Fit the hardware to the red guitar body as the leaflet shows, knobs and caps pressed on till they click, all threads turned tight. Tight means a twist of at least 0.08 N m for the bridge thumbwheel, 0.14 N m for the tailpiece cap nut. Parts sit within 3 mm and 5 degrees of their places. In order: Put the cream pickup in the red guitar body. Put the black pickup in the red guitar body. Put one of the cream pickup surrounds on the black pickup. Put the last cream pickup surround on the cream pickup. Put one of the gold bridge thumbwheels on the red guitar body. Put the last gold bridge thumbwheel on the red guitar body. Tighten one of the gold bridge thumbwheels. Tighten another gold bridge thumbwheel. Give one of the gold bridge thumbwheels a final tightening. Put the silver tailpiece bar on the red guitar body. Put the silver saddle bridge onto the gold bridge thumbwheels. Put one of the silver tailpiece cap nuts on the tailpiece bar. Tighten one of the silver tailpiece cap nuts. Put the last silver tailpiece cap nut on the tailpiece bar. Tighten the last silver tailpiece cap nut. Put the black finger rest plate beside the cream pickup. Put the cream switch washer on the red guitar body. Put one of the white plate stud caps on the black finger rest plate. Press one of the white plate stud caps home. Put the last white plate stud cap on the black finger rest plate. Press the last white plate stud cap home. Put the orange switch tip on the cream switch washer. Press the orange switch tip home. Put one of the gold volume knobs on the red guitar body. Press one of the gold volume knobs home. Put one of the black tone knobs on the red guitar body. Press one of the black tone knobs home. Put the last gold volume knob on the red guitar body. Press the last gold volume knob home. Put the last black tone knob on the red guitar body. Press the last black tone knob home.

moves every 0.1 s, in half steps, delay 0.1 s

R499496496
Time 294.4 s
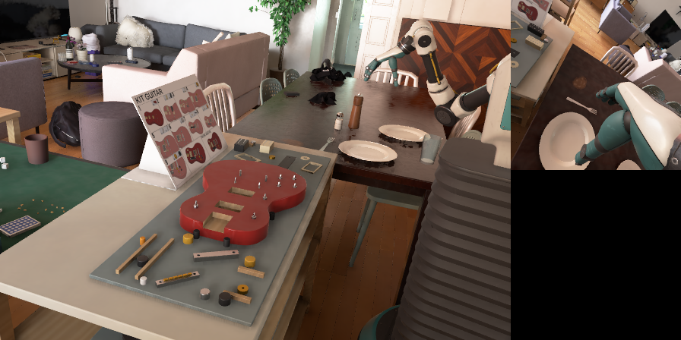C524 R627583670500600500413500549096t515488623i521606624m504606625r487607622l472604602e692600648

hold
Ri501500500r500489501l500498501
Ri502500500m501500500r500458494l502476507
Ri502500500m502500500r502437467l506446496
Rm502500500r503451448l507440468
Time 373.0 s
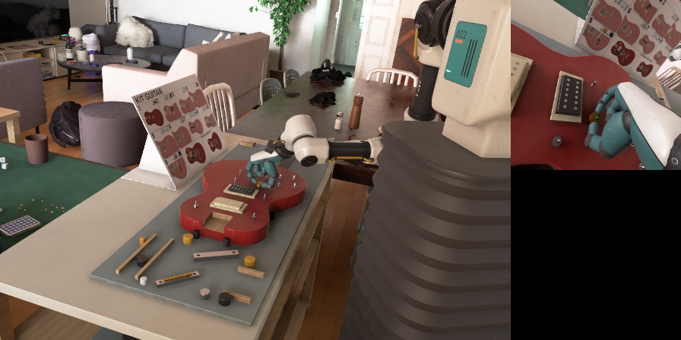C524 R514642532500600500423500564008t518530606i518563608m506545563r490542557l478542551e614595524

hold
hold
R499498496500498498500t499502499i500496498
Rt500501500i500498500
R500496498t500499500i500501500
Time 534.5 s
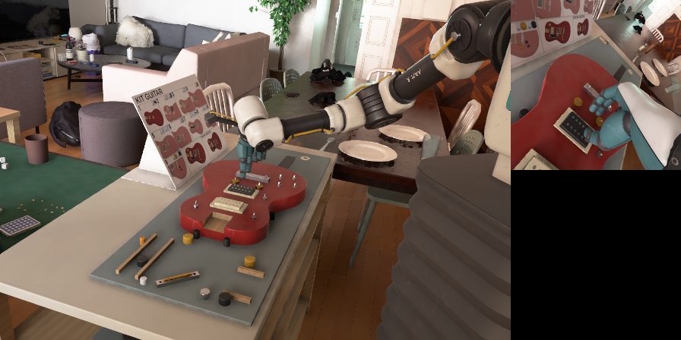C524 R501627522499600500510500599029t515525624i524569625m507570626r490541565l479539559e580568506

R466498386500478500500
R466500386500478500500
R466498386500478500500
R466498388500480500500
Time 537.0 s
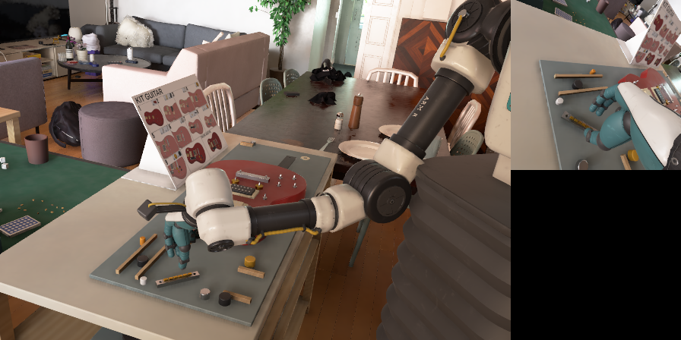C524 R472637433500600500453500588029t515525624i524569625m507570626r490540566l479539559e563588427

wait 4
R502508502t500502500m500498499
R502520502500498500500t500507499i500498500m500496499r500500499l500500499
R502534502t500502499i500500501m500498499r500500501l501500500
R502542500t500506499i500497500m500497500r500500499l500500499
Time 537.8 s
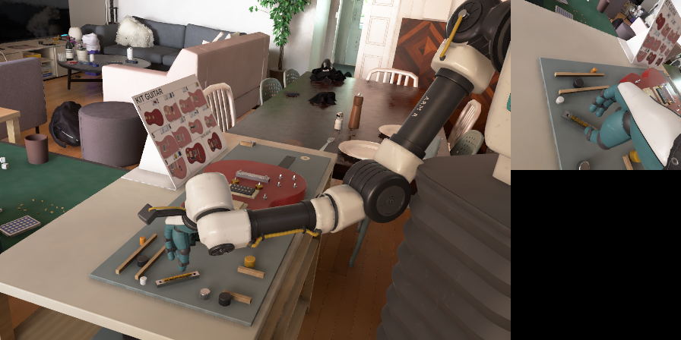C524 R472640433500600500453500588024t515529624i524568625m507567625r490540565l478539559e563588427

R502542500t500497501i500499500m500501501r500500501l500500501
R502534500
R502522500i500501500
R502512500
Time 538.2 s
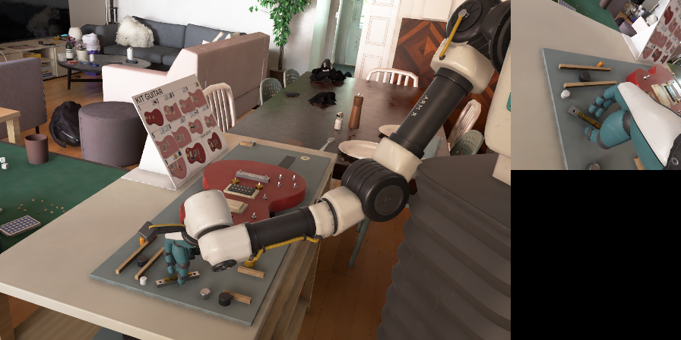C524 R472648433500600500453500588025t515527624i524567625m507567626r490540566l478539560e563588427

R502504498
hold
hold
Rt501506500i500495500m500494500
hold
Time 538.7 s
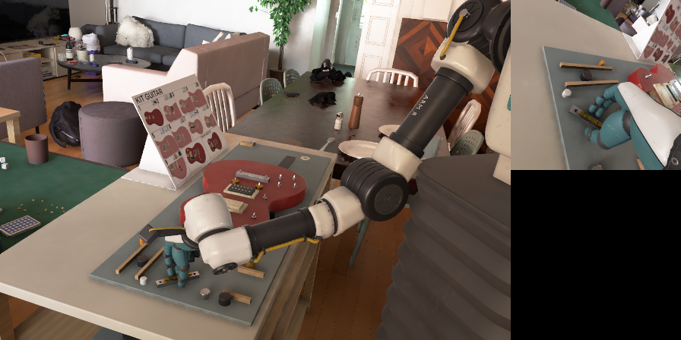C524 R472649433500600500452500588026t514526624i524567625m507567626r490540566l478539560e562587427

Ri500495500m500494500
Rt501507499i500495500m500494499
Rt501507499i500495500m500494499
Rt501507500i500495500m500500499
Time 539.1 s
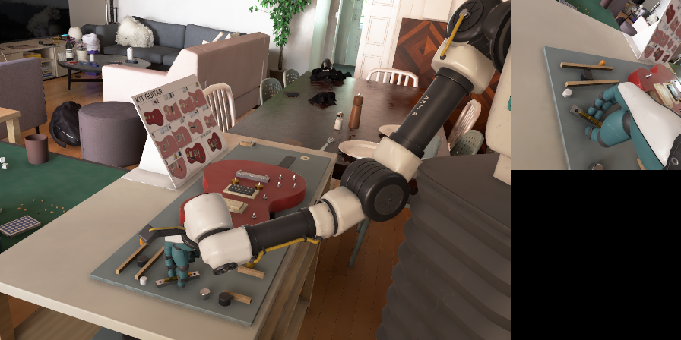C524 R472649433500600500452500588017t514528625i524561625m507560626r490540566l478539560e562587427

Rt501508499i500495500m500502500
Rt501509499
Rt501507498i500498499
Rt502511497i499497498m500498499r500500499l501500499
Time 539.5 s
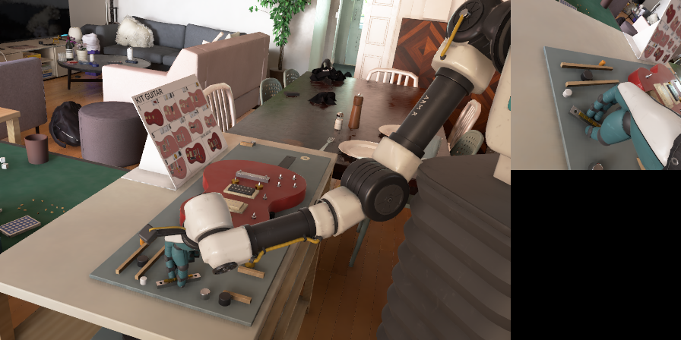C524 R472649433500600499452500588014t514530626i524557626m507560625r490540566l478539560e562587427

Rt502515496i498495498m499496499r500500497l501500497
Rt502517495i498494498m499495498
R502500502r500500497l501500497
R504488501r500500497l501500497
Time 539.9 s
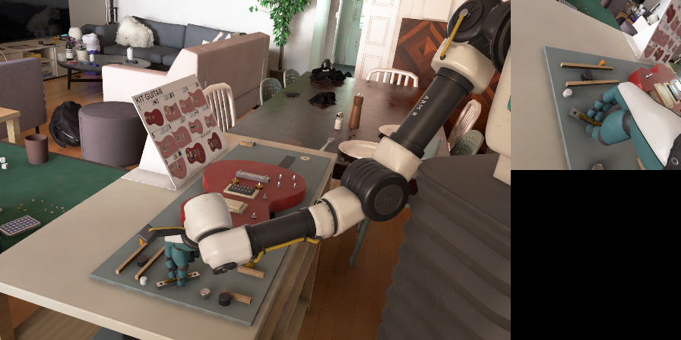C524 R472649433500600499452500588010t514532625i523556625m506558624r490540564l479539557e562587427

R505472503i499493498r500500497
R505442505t503513496r500500497l500500498
R506420511500502500500i499492497m500495498r500500497l500500498
R513408533500508500500
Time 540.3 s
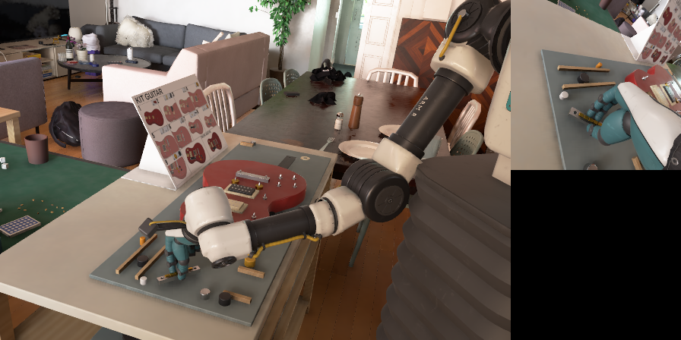C524 R472645434500600500453500588009t514533624i524557626m506559625r490540560l479539554e563588428

R522412559500514500500r500501498l500501498
R531438589500520500500
R535462608500524500500
R538486616502528498500t502513497r499501499l500501499
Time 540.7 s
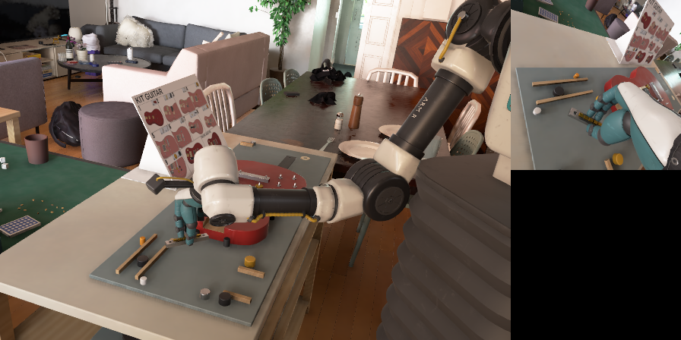C524 R476629444499600499460500592009t514533624i524557626m506559625r491541558l479540552e565590435

R538492616502528498500
R540496616500528500500
R541494617500526500500r500501499l500501500
R539496618500526500500
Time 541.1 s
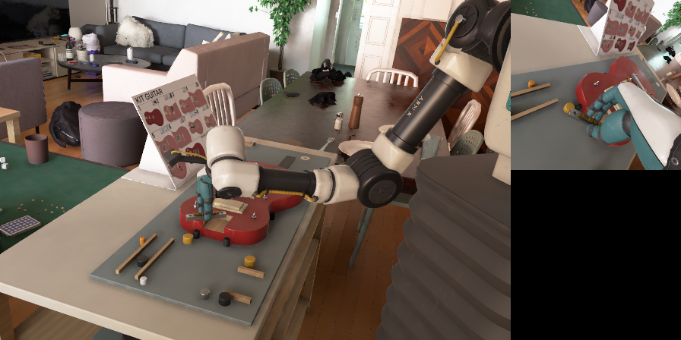C524 R483628467500600500478500598009t513533625i524556625m506559625r490541557l478541551e568592453

R539496618502526500500
R538496616502526500500
R538496616502528500500
R538494616500528500500
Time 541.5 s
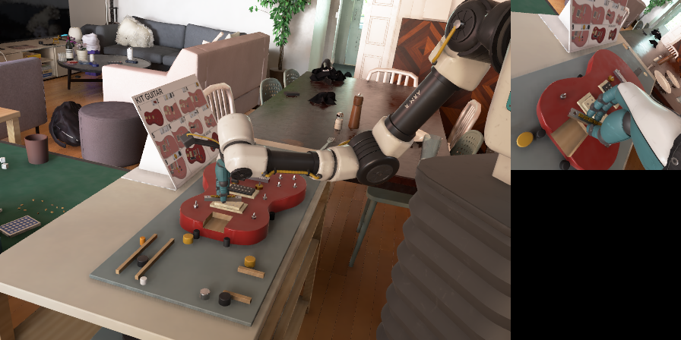C524 R491628491500600500496500600009t513533625i524556625m506559625r490542556l478542551e573588474

R538494616500528500500
R538496616500526500500
R538498614500526498500
R535502606500524498500
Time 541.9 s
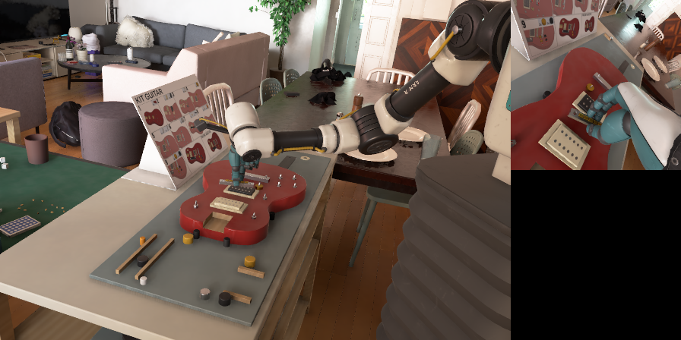C524 R499628514499600500515500599009t513533625i524556625m506559625r490542556l478542551e577577495

R531506593500522500500
R523514565502516500500
R513518537502508500500
R506514511
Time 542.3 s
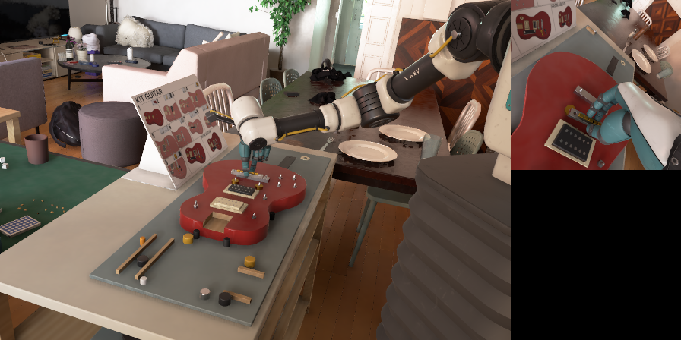C524 R505630533500600500529500596009t513533625i524556625m506559625r490542556l478542551e578567506

R502504502
hold
hold
R500496498500508500500
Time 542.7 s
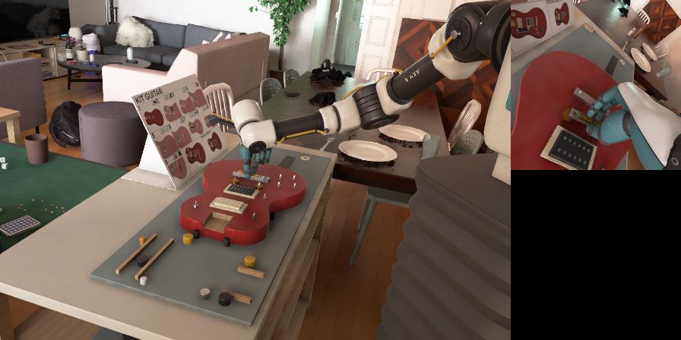C524 R506632535500600500530500595009t513533625i524556625m506559625r490542556l478542551e578568505

R498498498500514500500
R496498499500514500500
R498500498500510500500
R500504498
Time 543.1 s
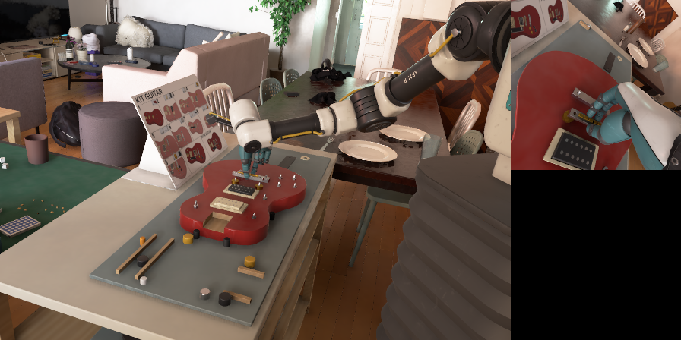C524 R505632535500600500536500593009t513533625i524556625m506559625r490542556l478542551e576569503

R502510498
R502514498
R502516498
R502510498
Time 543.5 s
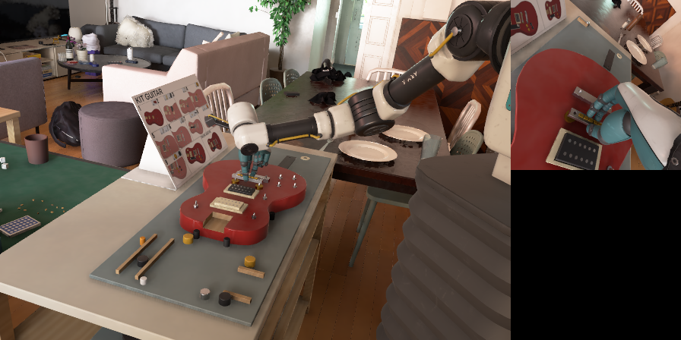C524 R505635535500600500538500592009t513533625i524556625m506559625r490542556l478542551e575571500

Rt504512496m500494497r500501499
hold
hold
Rt501507499i499496499m500497499
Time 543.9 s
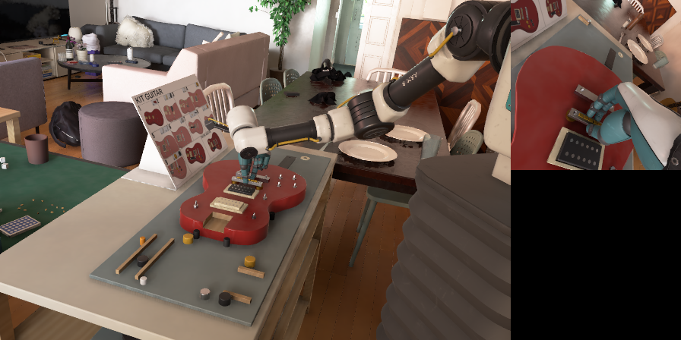C524 R505636535500600500538500592009t514533625i524556625m506558624r490543556l478542551e575572499

Rt499500500i500501500m500500501r500499500
R500494498t500498500i500502500m500503500
R500492498t500496500i500504500m500505500
R500486498t501491500i500512500m500511500r500499502l500499501
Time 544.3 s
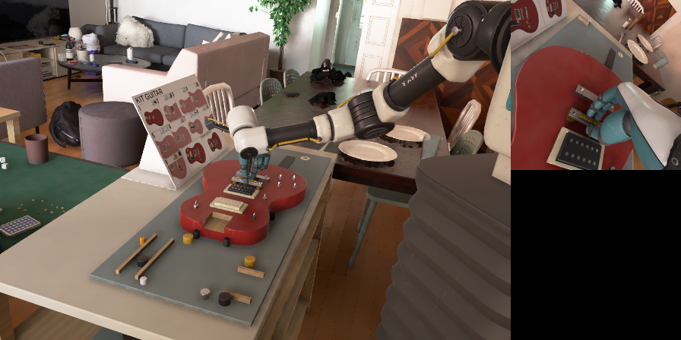C524 R505636535500600500538500592013t514531625i524558626m507559625r490542556l478542551e575572499

R502482498m500508501r500499504l500500503
R501470496500496500500t501496499l500499503
R500460486500492500500i499502500r500499506l501498506
R497460462500476500500
